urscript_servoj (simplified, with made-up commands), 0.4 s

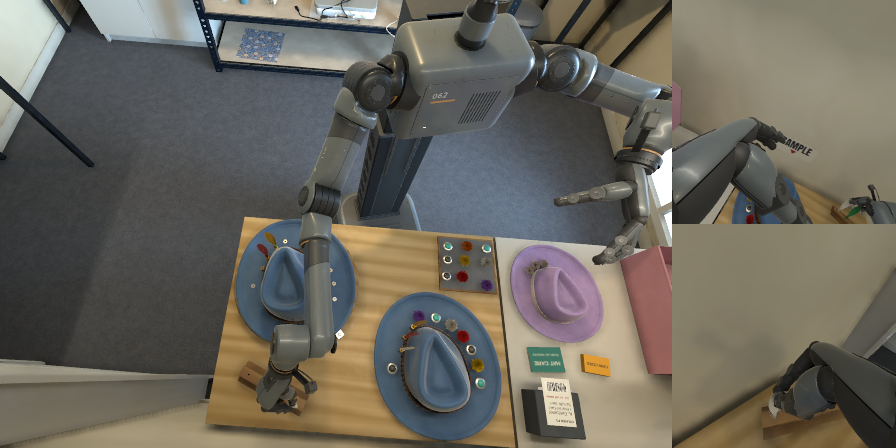R joints 33 33 0 60 15 -63 75, 707 -508 1007, 35 31 -88, 37 -91 -17, 0, tips 16 40 124, 24 52 125, 6 44 71, -13 40 63. L joints 40 73 -6 124 -102 62 -87, 499 76 1391, 20 -83 -52, -96 -27 5, 96, tips 17 13 122, 29 -106 123, 6 -107 125, -18 -107 121. Torso joints 800. Base. Camera 657 -420 1963, -38 10 -92, 17 98 4
right: servoj([0.5709, 0.5807, 0.0054, 1.0490, 0.2596, -1.1062, 1.3081])
right: rq_move(255)
right: set_thumb([0.016, 0.040, 0.124])
right: set_index([0.024, 0.052, 0.125])
right: set_middle([0.006, 0.044, 0.071])
right: set_ring([-0.013, 0.040, 0.063])
left: servoj([0.7034, 1.2686, -0.1056, 2.1659, -1.7723, 1.0882, -1.5122])
left: rq_move(0)
left: set_thumb([0.017, 0.013, 0.122])
left: set_index([0.029, -0.106, 0.123])
left: set_middle([0.006, -0.107, 0.125])
left: set_ring([-0.018, -0.107, 0.121])
set_torso([0.800])
set_base([0.000, 0.000, 0.0000])

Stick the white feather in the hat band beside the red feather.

right: servoj([0.5713, 0.5999, 0.0307, 1.1333, 0.2684, -1.1960, 1.2994])
right: set_thumb([0.018, 0.046, 0.121])
right: set_index([0.023, 0.044, 0.123])
right: set_middle([0.006, 0.044, 0.067])
right: set_ring([-0.013, 0.040, 0.059])
left: servoj([0.7027, 1.2691, -0.1045, 2.1666, -1.7720, 1.0883, -1.5119])
set_base([0.000, 0.000, 0.0001])
